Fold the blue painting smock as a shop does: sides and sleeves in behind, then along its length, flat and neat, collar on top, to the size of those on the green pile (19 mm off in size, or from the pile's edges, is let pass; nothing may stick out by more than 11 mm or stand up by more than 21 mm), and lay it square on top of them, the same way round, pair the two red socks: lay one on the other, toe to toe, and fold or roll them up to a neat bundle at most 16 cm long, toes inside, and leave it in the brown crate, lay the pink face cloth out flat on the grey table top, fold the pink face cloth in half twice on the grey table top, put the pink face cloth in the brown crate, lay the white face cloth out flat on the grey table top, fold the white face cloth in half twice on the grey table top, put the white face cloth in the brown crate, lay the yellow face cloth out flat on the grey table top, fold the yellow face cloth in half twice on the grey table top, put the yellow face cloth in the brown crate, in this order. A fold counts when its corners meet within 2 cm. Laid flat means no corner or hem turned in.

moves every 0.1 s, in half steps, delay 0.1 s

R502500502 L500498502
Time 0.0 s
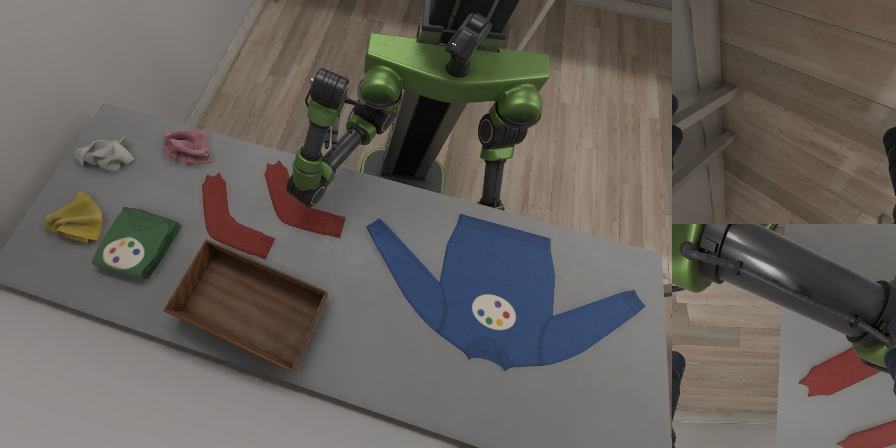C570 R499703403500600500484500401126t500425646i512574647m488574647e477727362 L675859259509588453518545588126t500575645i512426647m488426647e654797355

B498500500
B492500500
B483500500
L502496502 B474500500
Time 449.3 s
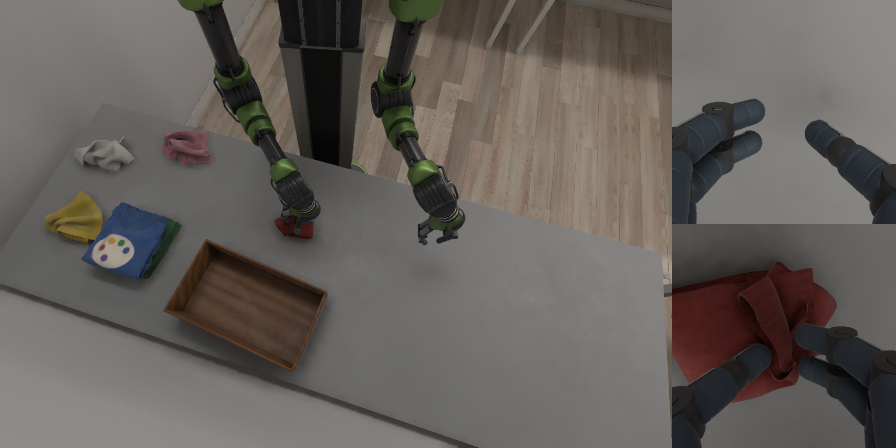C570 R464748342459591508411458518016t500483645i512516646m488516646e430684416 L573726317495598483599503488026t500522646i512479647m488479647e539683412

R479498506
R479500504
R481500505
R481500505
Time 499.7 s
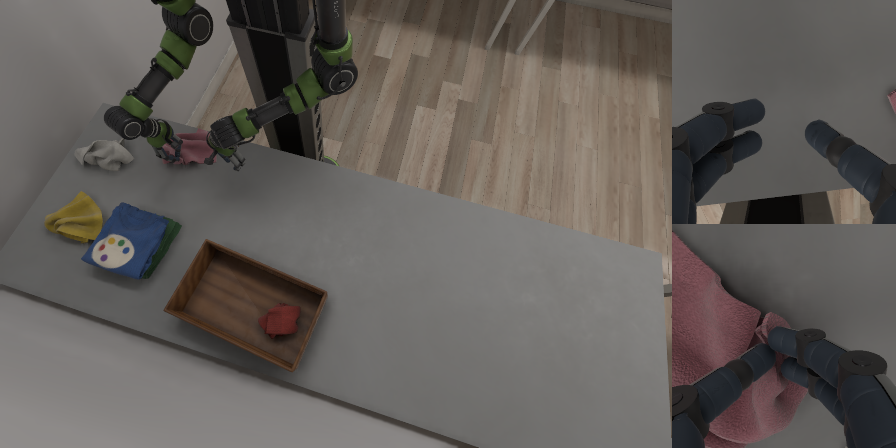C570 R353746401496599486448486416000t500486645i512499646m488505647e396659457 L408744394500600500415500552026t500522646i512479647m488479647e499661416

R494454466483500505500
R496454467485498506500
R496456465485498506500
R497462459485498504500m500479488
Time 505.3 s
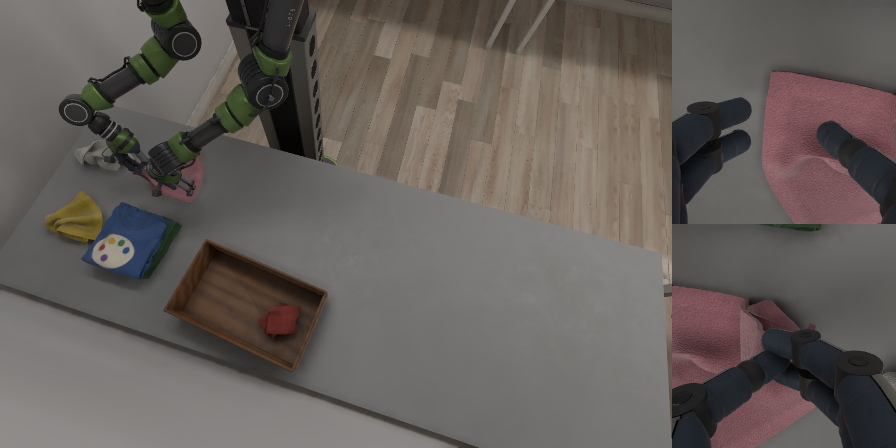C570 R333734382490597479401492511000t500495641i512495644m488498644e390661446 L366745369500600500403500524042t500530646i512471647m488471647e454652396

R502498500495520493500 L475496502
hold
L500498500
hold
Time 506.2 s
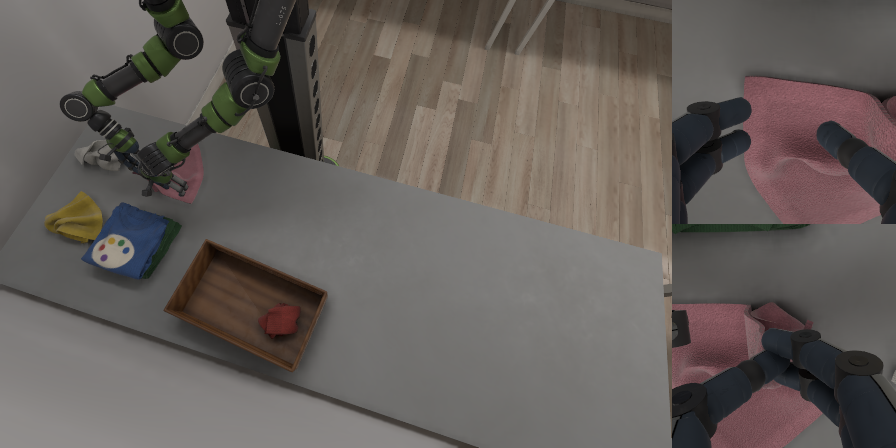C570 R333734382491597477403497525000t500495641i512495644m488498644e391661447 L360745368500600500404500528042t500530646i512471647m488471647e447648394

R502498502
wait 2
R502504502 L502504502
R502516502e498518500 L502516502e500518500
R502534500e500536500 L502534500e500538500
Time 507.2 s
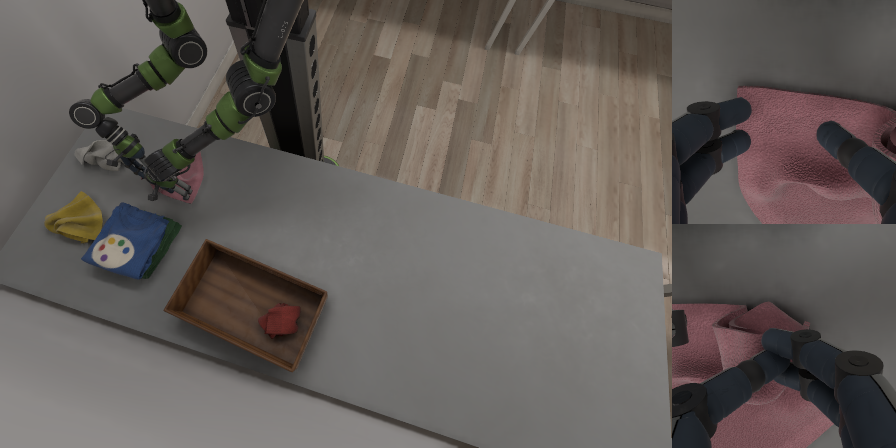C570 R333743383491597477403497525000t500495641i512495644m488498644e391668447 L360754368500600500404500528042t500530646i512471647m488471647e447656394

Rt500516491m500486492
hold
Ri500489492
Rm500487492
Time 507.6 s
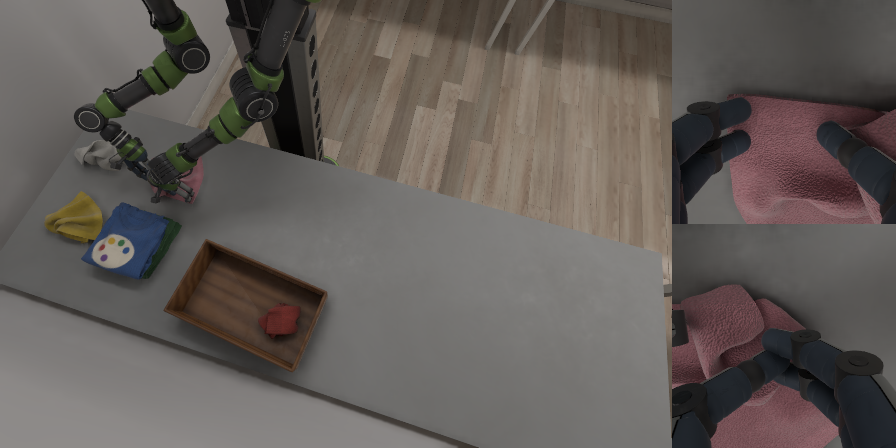C570 R333746382491597477403497525000t500495641i512495644m488498644e391673447 L360757368500600500404500528042t500530646i512471647m488471647e448661394

Ri500489492
Rt500515492i500489493
Rt500508495i500494496m500492495 L502500502
R502498502t500502499i500499499m500497498 L502504502
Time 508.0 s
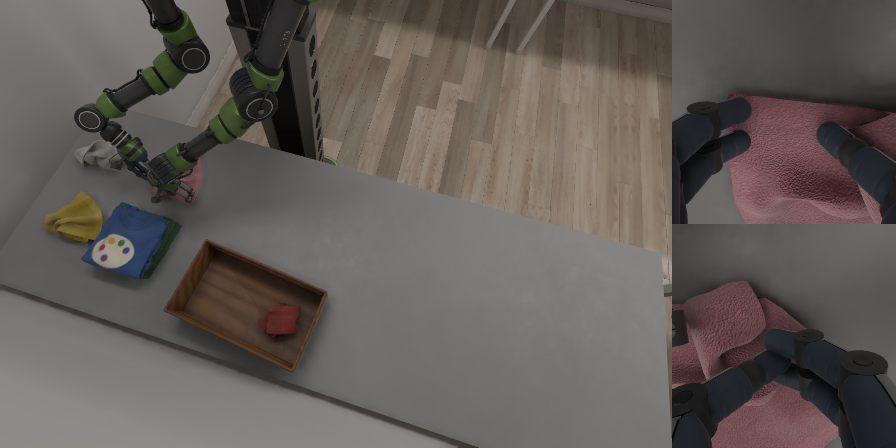C570 R333746382491597477403497525000t500496641i512497644m488498644e391673447 L360757368500600500404500528042t500530646i512471647m488471647e448661394

Rt500496502i500504502m500502501 L502508502
Rt500493502i500506502m500504501 L500510502
Rt500494502 L500510502498500502500
L502510502
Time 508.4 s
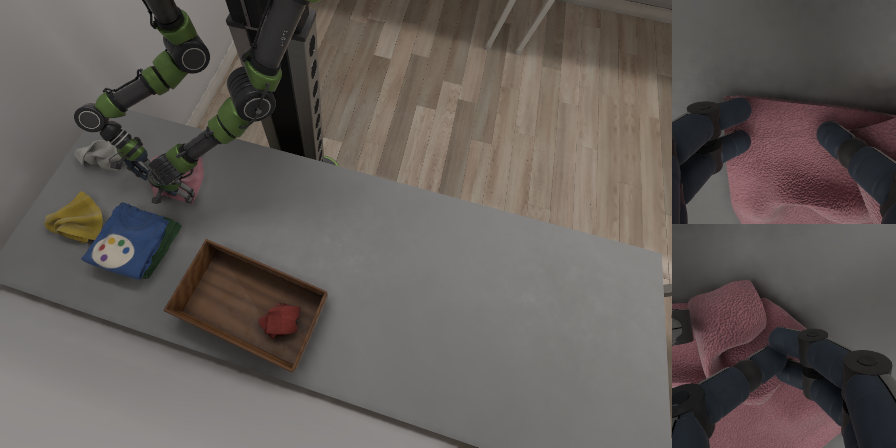C570 R333746383491597477403497525000t500492642i512501645m488501645e391673447 L360759369500600500404500528042t500530646i512471647m488471647e446660393

Rt500498501 L504510503
Rt500509496i500493497m500493497
Rt500499502i500502501m500502501
Rt500499502
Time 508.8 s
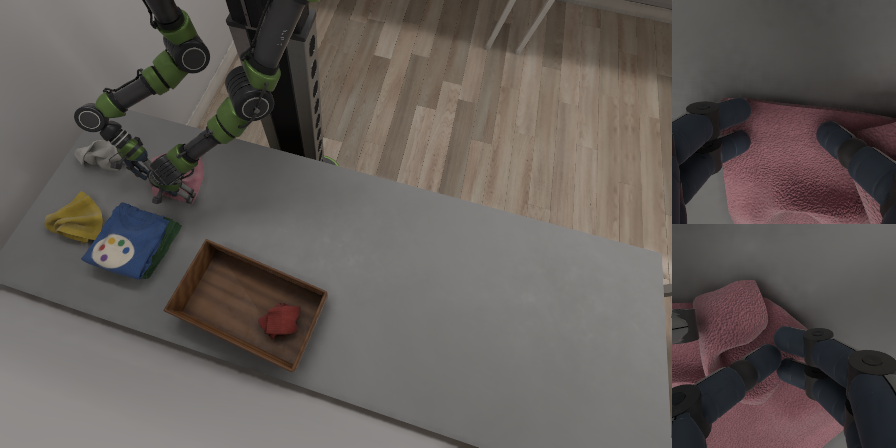C570 R333746383491597477403497525000t500491642i512501645m488501645e391673447 L360760369500600499404500528042t500530645i512471647m488471647e445660393

Rt500498503i500504502
Rt500502501i500501501
Rt500504500 Lt500495500i500505500m500505500
Rt500505500
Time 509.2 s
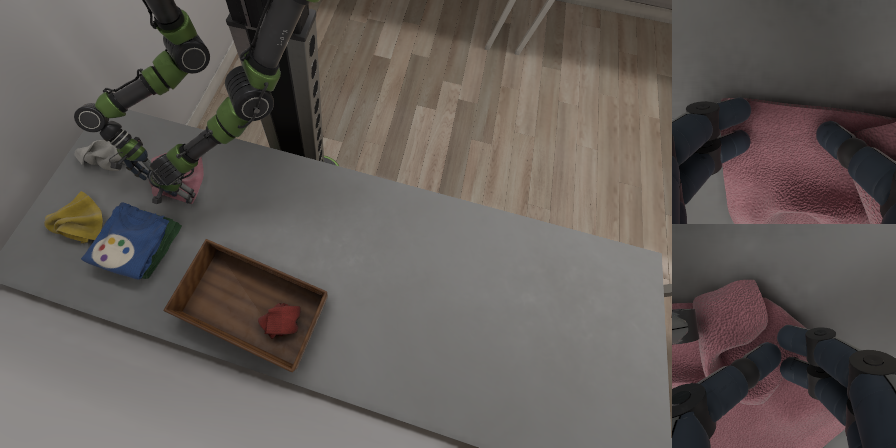C570 R333746383491597477403497525000t500490645i512505647m488504646e391673447 L360760369500600499404500528042t500530645i512471647m488471647e445660393

Rt500503498i500496498m500497499 Lt500495500i500505500
Rt500512494i500489495m500489496 Lt500495500i500505500m500505500
Rt500520488i500482491m500482491 Lt500495500i500505500m500505500
Ri500484491 Lt500495500i500505500
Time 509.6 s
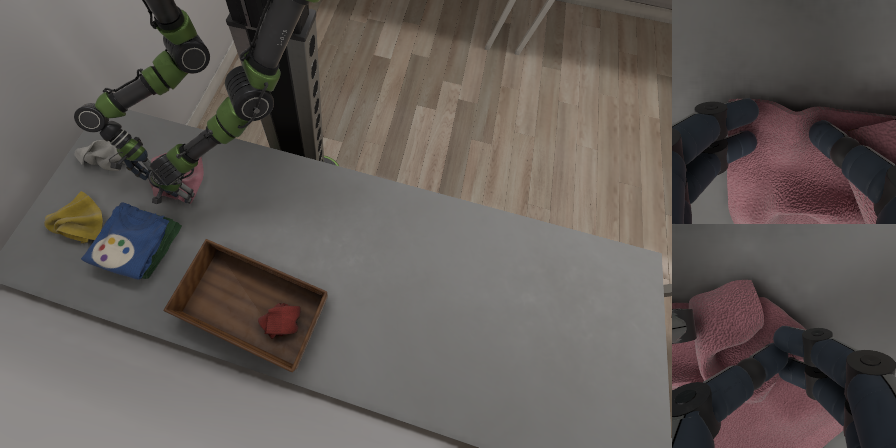C570 R333746383491597477403497525000t500495644i512502646m488502646e391673447 L360760369500600499404500528031t500524645i512476647m488476646e445660393

Rt500512494i500490495m500490495 Lt500495500i500505500m500504500
Rt500505498i500496498m500496498 Lt500495500i500505500m500504500
Rt500498501i500501500m500501500 Lt500495500i500505500m500504500
Rt500497501i500502501m500502501 Lt500495500i500505500m500504500
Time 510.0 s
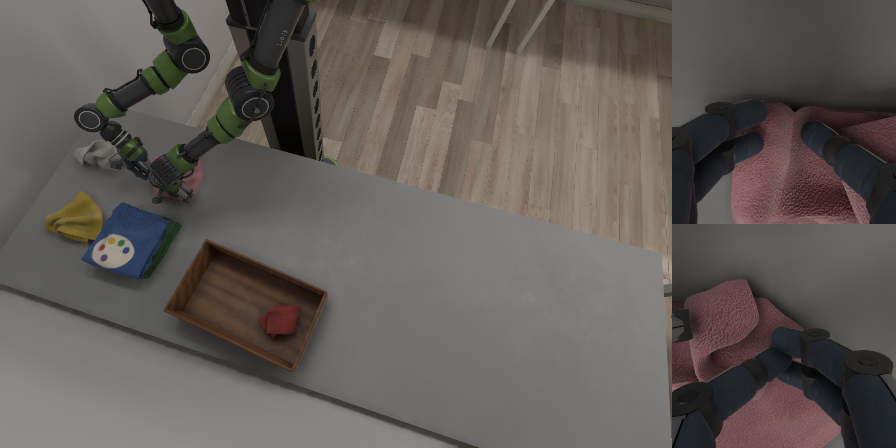C570 R333746383491597477403497525000t500496643i512501645m488501645e391673447 L360760369499600499404500528021t500519645i512482646m488480646e445660393

Ri500501500m500501500 Lt500496500i500505500m500504500
Lt500496500i500505500m500504500
Lt500496500i500505500m500504500
Lt500496500i500505500m500504500
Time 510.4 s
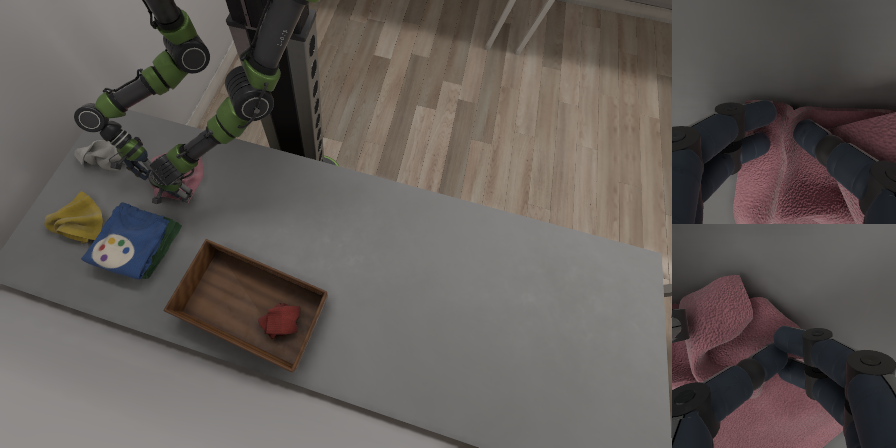C570 R333746383491597477403497525000t500494644i512502646m488502646e391673447 L360760369499600499404500528011t500514645i512487646m488485646e445660393

Lt500496500i500505500m500504500
Lt500495500i500505500m500504500
Lt500495500i500506500m500504500
Lt500500499i500506499m500504500
Rt500501500 Lt500500499i500502499m500505500
Ri500499500m500499500 Lm500505500
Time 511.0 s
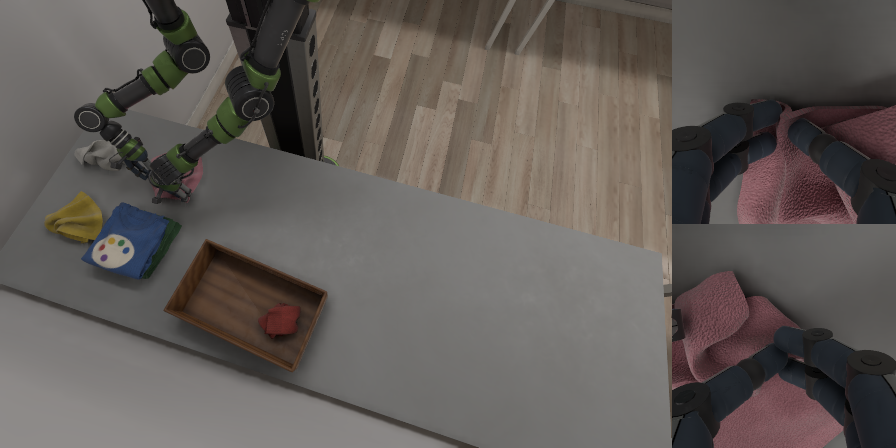C570 R333746383491597477403497525000t500494644i512503646m488503646e391673447 L360759369499600499404500528005t500512646i512491648m488489647e445660393

Lm500506500
Lt500500501m500506499
Lt500499500i500502499m500502499
Lt500489495i500510496m500509495
Lt500479489i500517492m500517492
Lt500474485i500521489m500521489
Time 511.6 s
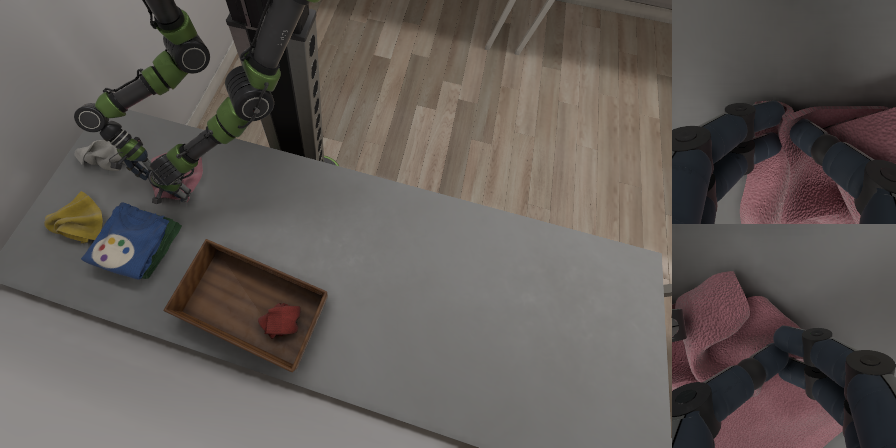C570 R333746383491597477403497525000t500494644i512502646m488502646e391673447 L360760369500600499404500528001t500511645i512493646m488493646e445660393

Li500519490
Lt500477487m500518491
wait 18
R502492500 L508494503
R502486500t500493501i500507501m500507501 L513484504498500502500
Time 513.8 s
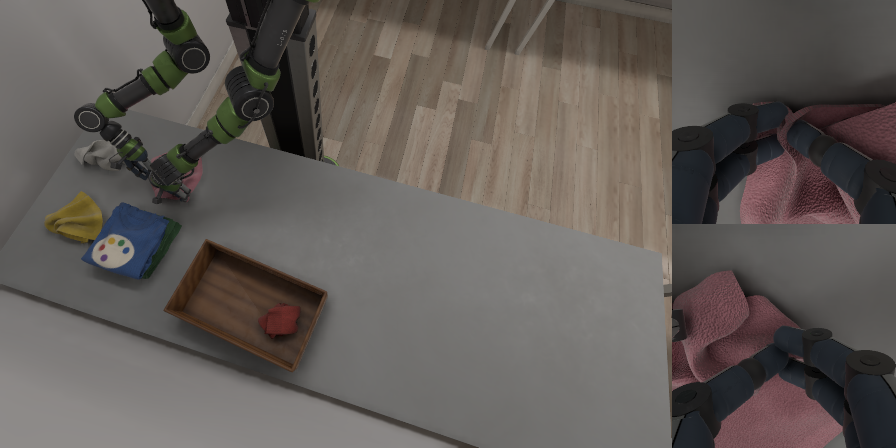C570 R333746383491597477403497525000t500494644i512502646m488502646e391673447 L360760369500600499404500528000t500510644i512494645m488494645e445660393

R502480500t500483502i500519501m500519501 L518476503496500501500
R504478503t500478501i500523500m500523500 L520470503494500501500i500518491
R504478503t500482501i500521500m500521500 L518468503494500501500
R502480502t500489500 L520470503494500501500
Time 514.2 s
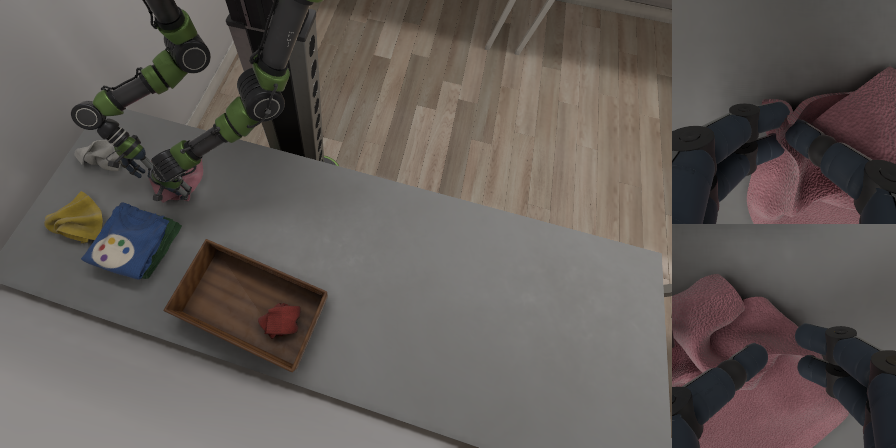C570 R333742383491597477403497525030t500475646i512522647m488522646e392673447 L363755369499600496404500528000t500510644i512495645m488494645e453664397

R502484502 L530472503495500503500
R502490502 L542472501495498503500
R504494503 L553472501496498501500
R504494503 L555470501494498501500
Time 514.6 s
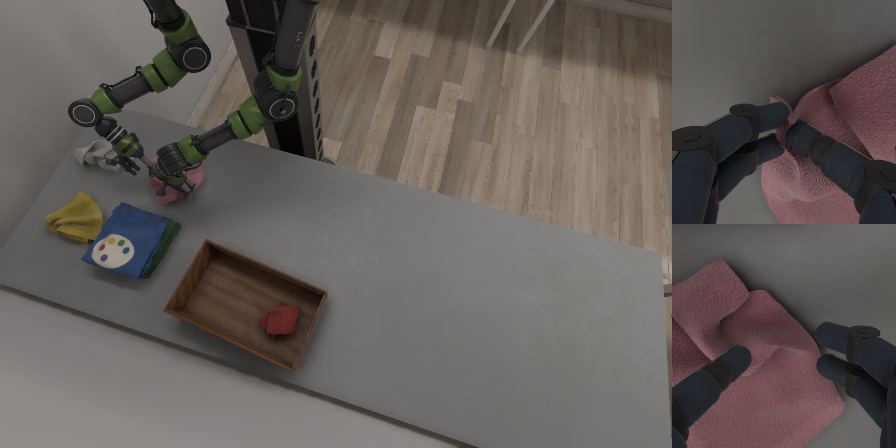C570 R333741383491597477403497525042t500470646i512529647m488529647e392673448 L369750369497600493404499527000t500510644i512495645m488494645e463669401

R503494505 L555470501494498501500
R501494504 L555472501493498503500
R501494504 L555472501
R501494504 L555472501496498501500
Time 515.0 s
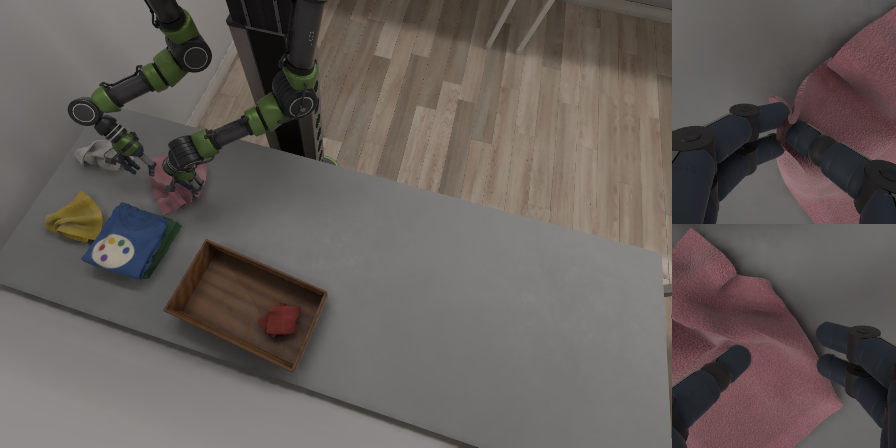C570 R333740383491597477403497525042t500470646i512529647m488529647e392673448 L377745369496599490404499527000t500510644i512495645m488494645e472671404

R503494505 L555472501494498501500
R506494503 L555474499494498501500
R510496502502502500500 L555482497496498501500
R516498503 L556492495
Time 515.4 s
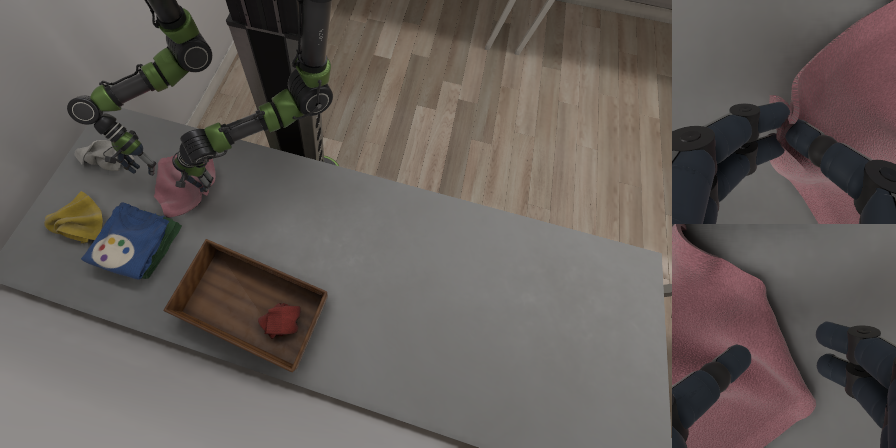C570 R334739384491597478403497525042t500470646i512529647m488529647e393673448 L388740369496599487403499525000t500510644i512495645m488494645e485673409

R518500501502502498500 L556500495500498500500
R520500501502502498500 L558502496500496500500
R520500501502502498500 L558502496
R522502502502502498500 L558502496
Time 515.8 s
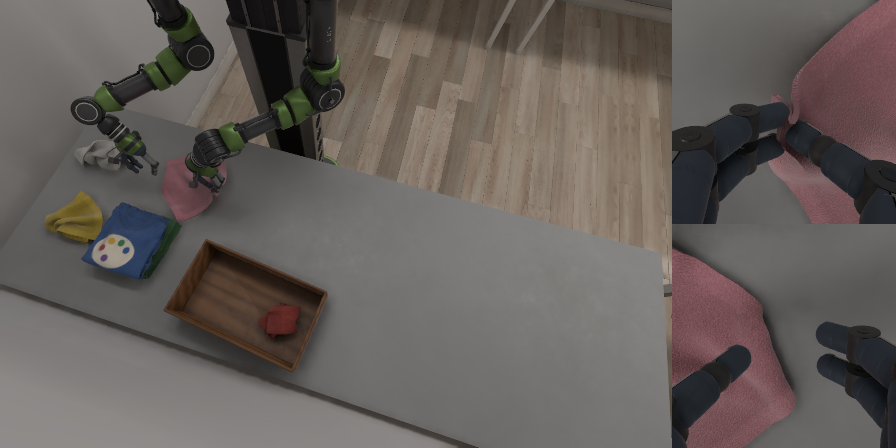C570 R337739384492598479404497526042t500470646i512529647m488529647e394673450 L398741368495599486403499524000t500510644i512495645m488494645e492674413

R520502501503502496500 L558502494500498500500
R520500501 L558502494
R520500501 L558502496500496500500
R520500501502500498500 L558500496
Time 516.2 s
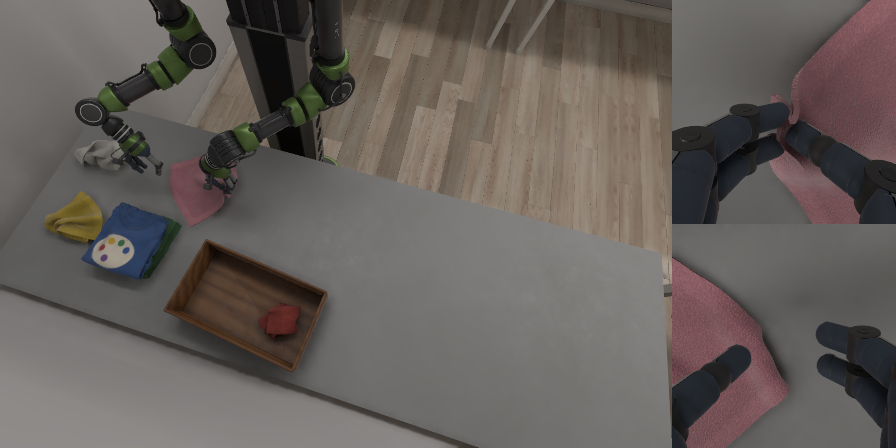C570 R340740384493598481404499527042t500470646i512529647m488529647e395673450 L407741367495599487403498523000t500510644i512495645m488494645e497673417

R520500501502502498500 L558500496
R520500503502502498500 L558502496500498500500
R520502503503502496500 L556502493
R518502501 L554502495500498500500
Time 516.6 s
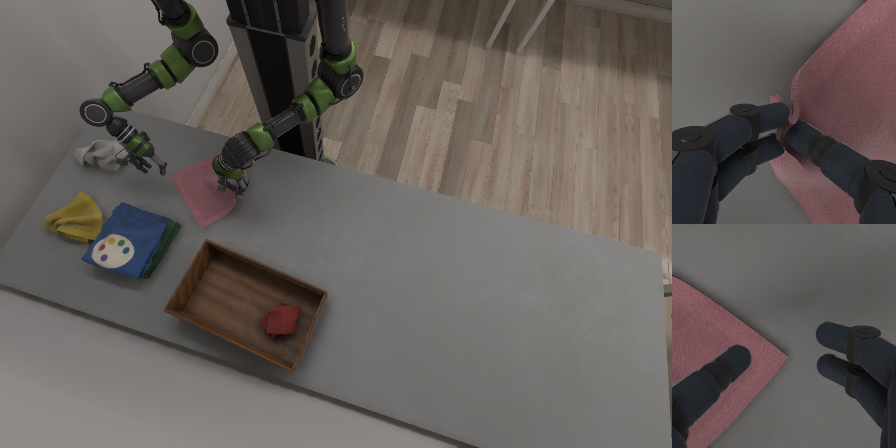C570 R343740384494598482404499528042t500470646i512529647m488529647e396672452 L417741366495599487402498521000t500510644i512495645m488494645e503672422

R512500500 L537500496
hold
L506500501
hold
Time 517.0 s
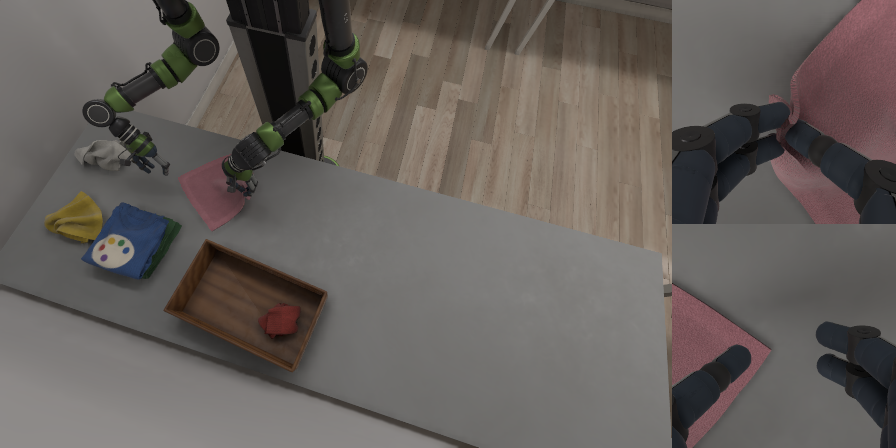C570 R345740384495598483404500528042t500470646i512529647m488529647e397672453 L423742365495599487402498520000t500510644i512495645m488494645e506671426

R502500502
L502502500500498500500
L514510500502490500500
L527522499504480501500
L535528498506474501500
L535530496508472501500
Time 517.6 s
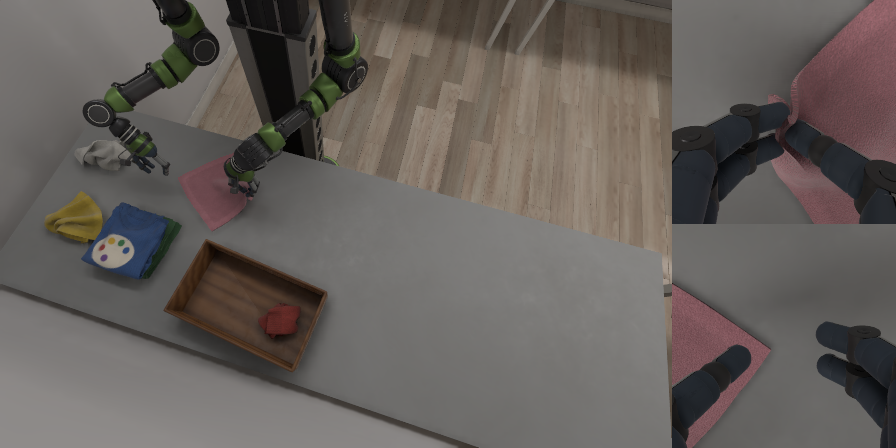C570 R345740384495598483404500528042t500470646i512529647m488529647e397672453 L425743365496599488401498515000t500509644i512495645m488494645e506671427

L535530498508472501500
L535532498508474499500
L531530499506476499500
L524526500504476499500
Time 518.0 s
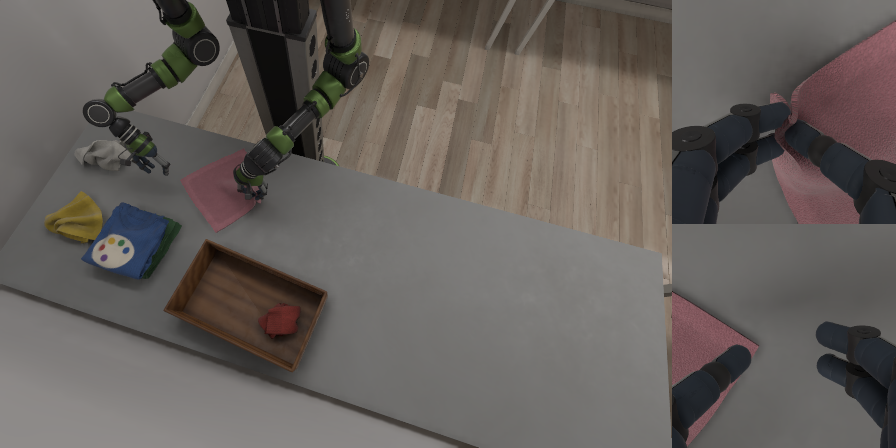C570 R345740384495598483404500528042t500470646i512529647m488529647e397672453 L431749365497600492400497498000t500509644i512495645m488494646e507671430

L520524501504478499500
L520522501504480499500
L518522501506480499500
L520522501506478499500
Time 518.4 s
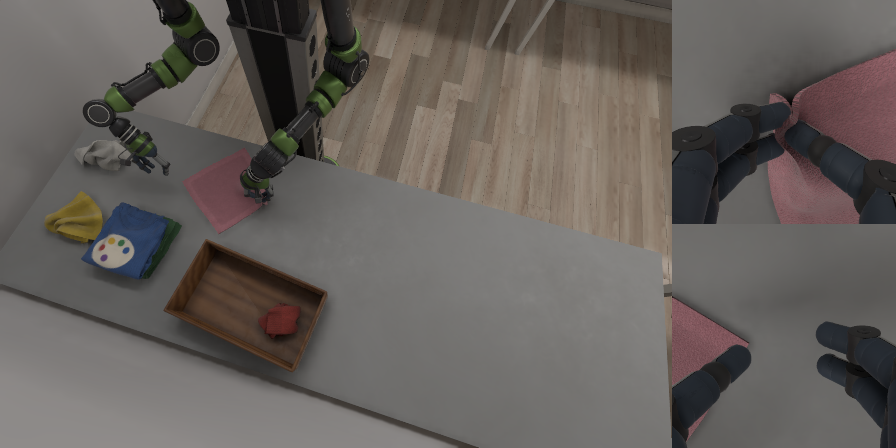C570 R345740384495598483404500528042t500470646i512529647m488529647e397672453 L435754364499600495401498484000t500509643i512496645m488495646e507670431

L518522501504478499500
L518522501504480499500
L512516502
hold
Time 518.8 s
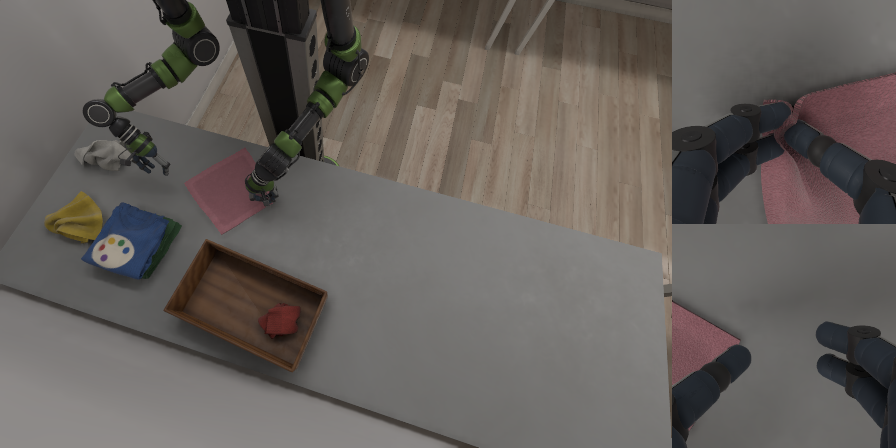C570 R345740384495598483404500528042t500470646i512529647m488529647e397672453 L439758365500600499405500470000t500509643i512496645m488494646e507670432

L504502501500498500500
hold
L502502502
Lt500479489i500516492
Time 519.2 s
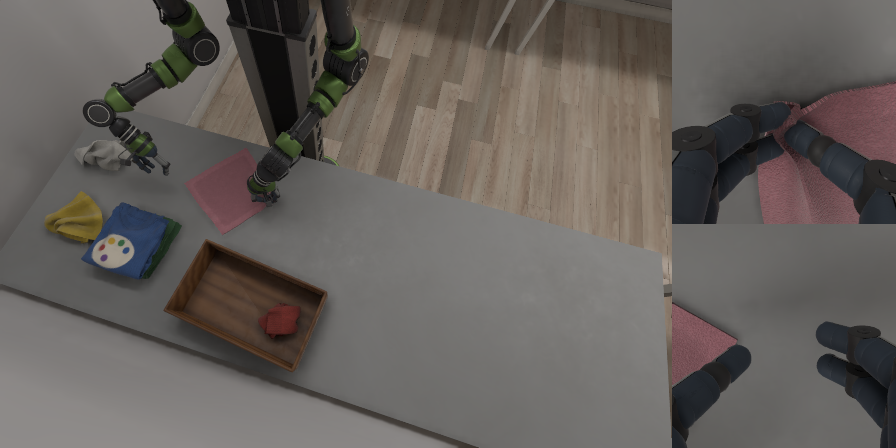C570 R345740384495598483404500528042t500470646i512529647m488529647e397672453 L439759364500600500405500468000t500509643i512496645m488494646e507670432

L504502503t500488494i500507496m500508495
L508502503t500506500i500489500m500491500
L510502504t500519502i500478501m500479501
L510500504t500523502i500476501m500476501
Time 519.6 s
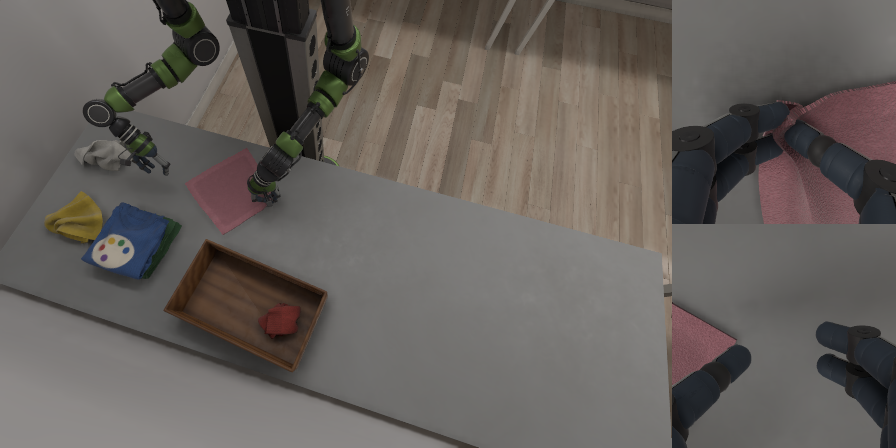C570 R345740384495598483404500528042t500470646i512529647m488529647e397672453 L440759365500600500405500468000t500509643i512493645m488493645e507670432

L508500503t500522502i500481501
L508498503i500491501m500491501
L508498503t500502500i500498500m500498500
L508498503
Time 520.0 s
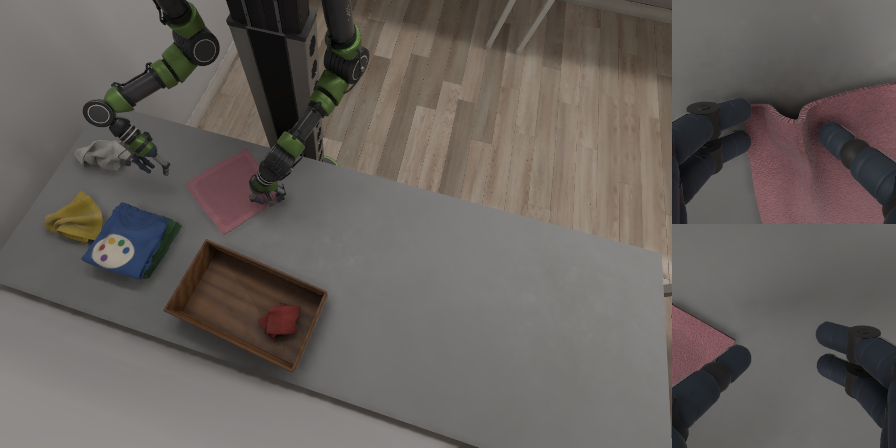C570 R345740384495598483404500528042t500470646i512529647m488529647e397672453 L441759365500600500405500468047t500534645i512470647m488470647e508670434

L508500503t500496500i500501500
L508500503
L508500503
L508500503
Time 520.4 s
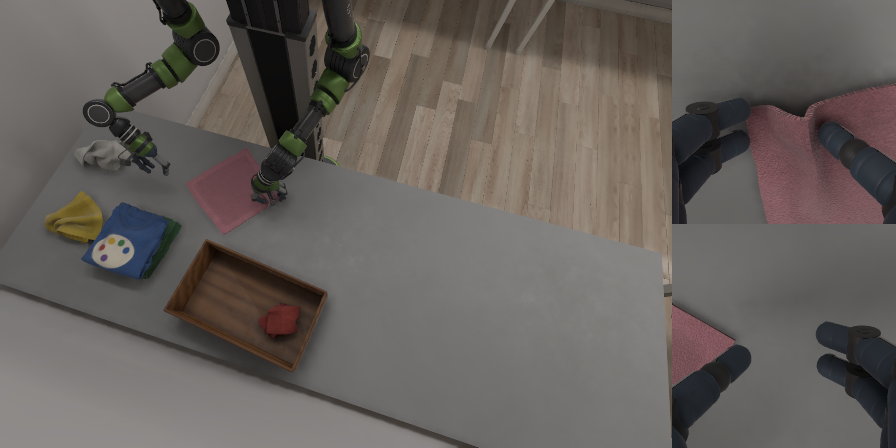C570 R345740384495598483404500528042t500470646i512529647m488529647e397672453 L442759366500600500405500468042t500530645i512471647m488471647e508669435

L508500503
L508500503
L508498503
L508498503
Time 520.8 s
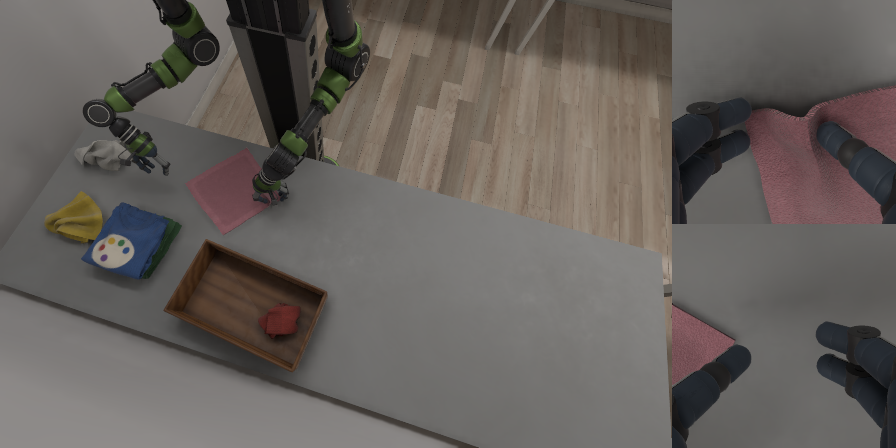C570 R345740384495598483404500528042t500470646i512529647m488529647e397672453 L444759366500600500405500468042t500530645i512471647m488471647e508669435

L508500503
hold
hold
hold
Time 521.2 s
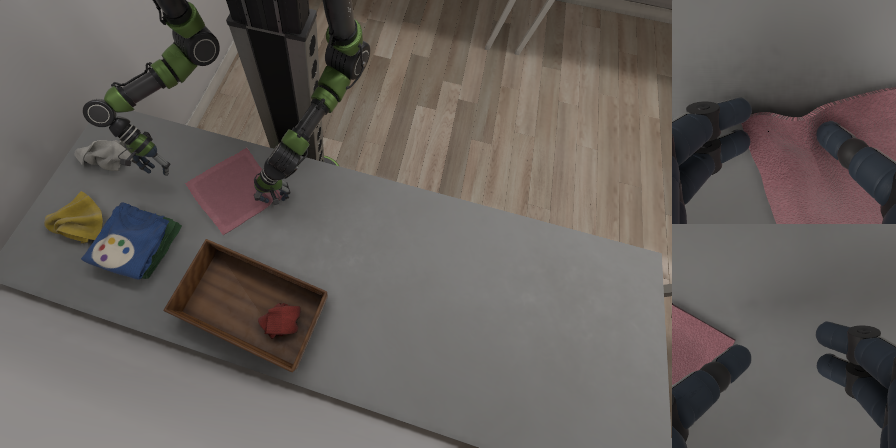C570 R345740384495598483404500528042t500470646i512529647m488529647e397672453 L445759366500600500405500468042t500530645i512471647m488471647e508669436

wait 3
L500500500
hold
hold
L500486500
L500474500
L500466502
L500464502500502500500
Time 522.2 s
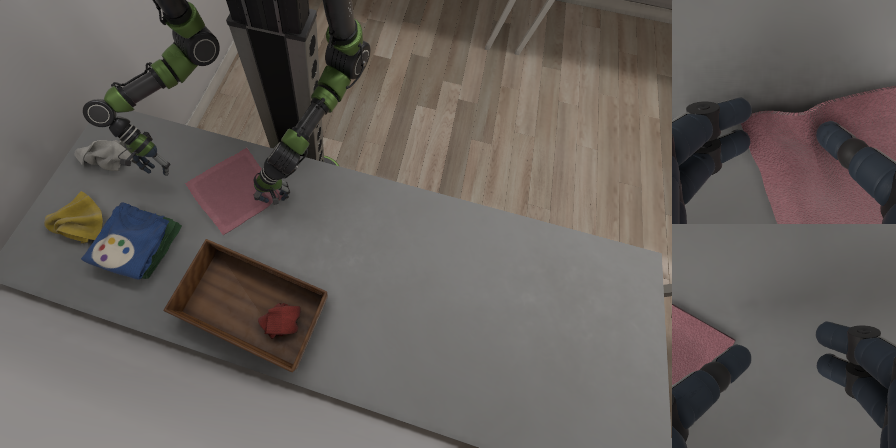C570 R345740384495598483404500528042t500470646i512529647m488529647e397672453 L445757366500600500405500468042t500530645i512471647m488471647e508669437

L491460494500512500500
L480454488500526500500
L471450483500534500500
L469450480500538500500
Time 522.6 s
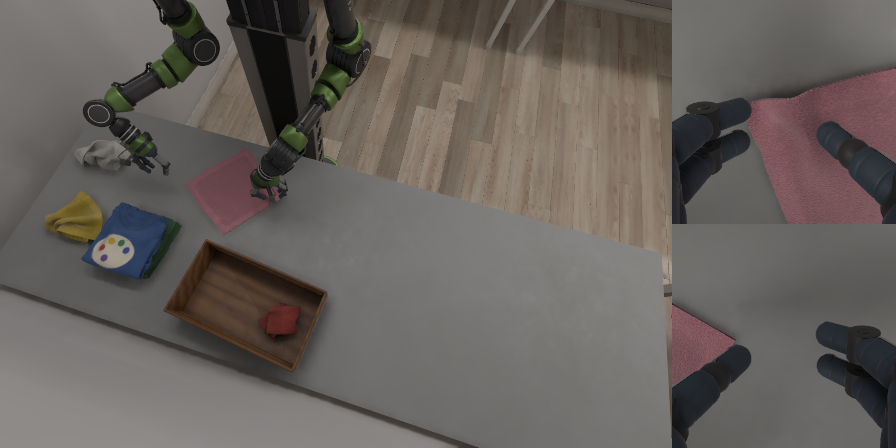C570 R345740384495598483404500528042t500470646i512529647m488529647e397672453 L443750365500600499403500475042t500530645i512471647m488471647e508669437

L469450480500538500500
L471452483500534500500
L480466488502524500500
hold
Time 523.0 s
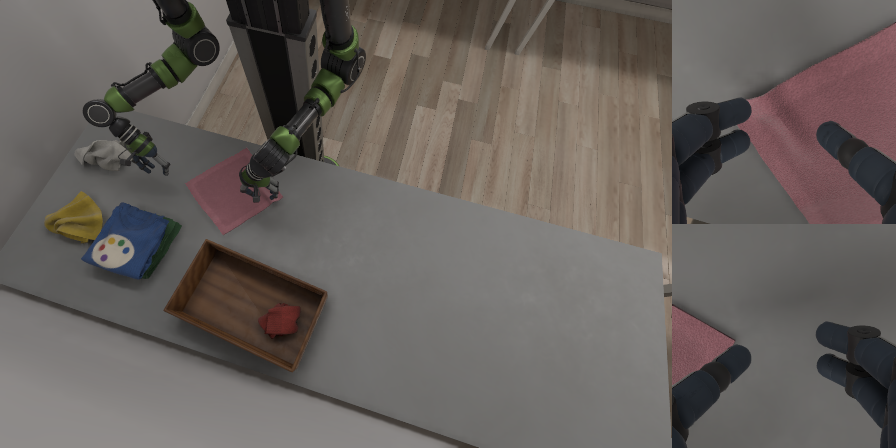C570 R345740384495598483404500528042t500470646i512529647m488529647e397672453 L437741362500600499400500497042t500530645i512471647m488471647e505671432

hold
L502500502500500500500
hold
L502502502500498500500
